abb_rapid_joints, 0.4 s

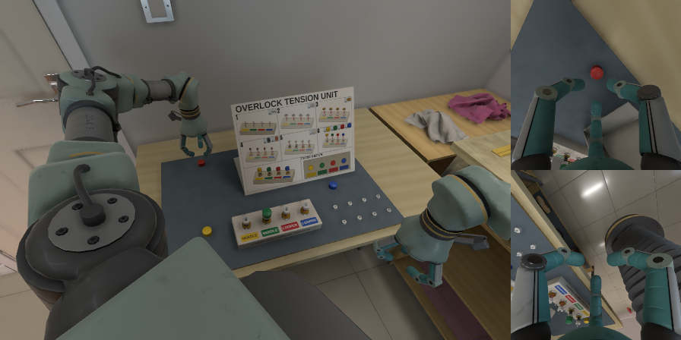R joints 89 12 -103 97 -120 91 51, 465 2 137, 0 0 -100, -99 -12 0, 36, tips 0 -26 132, 23 13 133, -23 13 133. L joints 77 81 -101 67 -105 80 10, 370 670 86, 0 -1 -100, 68 74 -1, 38, tips 0 27 146, 23 -14 147, -24 -13 147. Torso joints 389. Base. Head 47 46. Camera 80 62 664, 47 50 -73, 73 -68 0
T_ROB_R: MoveAbsJ [89.2,12.5,-103.4,96.5,-119.9,91.3,50.6], vmax, fine, tool0;
T_ROB_R: g_MoveTo 36.4;
T_ROB_R: Set_thumb [0.0,-26.2,132.5];
T_ROB_R: Set_index [22.9,12.8,132.6];
T_ROB_R: Set_middle [-22.7,13.1,132.7];
T_ROB_L: MoveAbsJ [77.1,80.7,-100.8,66.9,-104.7,79.8,9.5], vmax, fine, tool0;
T_ROB_L: g_MoveTo 38.3;
T_ROB_L: Set_thumb [0.0,27.2,146.1];
T_ROB_L: Set_index [23.0,-13.9,146.5];
T_ROB_L: Set_middle [-24.0,-13.1,146.9];
Set_torso [389.1];
Set_base [0.0,0.0,0.0];
Set_head [46.9,46.5];

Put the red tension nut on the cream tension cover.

T_ROB_R: MoveAbsJ [89.2,12.5,-103.4,96.6,-119.9,91.3,50.7], vmax, fine, tool0;
T_ROB_R: Set_index [22.8,12.2,132.5];
T_ROB_R: Set_middle [-23.0,13.4,132.6];
T_ROB_L: MoveAbsJ [72.8,78.7,-101.1,63.4,-100.8,74.5,9.3], vmax, fine, tool0;
T_ROB_L: g_MoveTo 38.0;
T_ROB_L: Set_thumb [0.0,26.8,146.1];
T_ROB_L: Set_index [22.8,-13.7,146.6];
T_ROB_L: Set_middle [-23.8,-13.1,146.9];
Set_base [0.1,0.0,0.0];
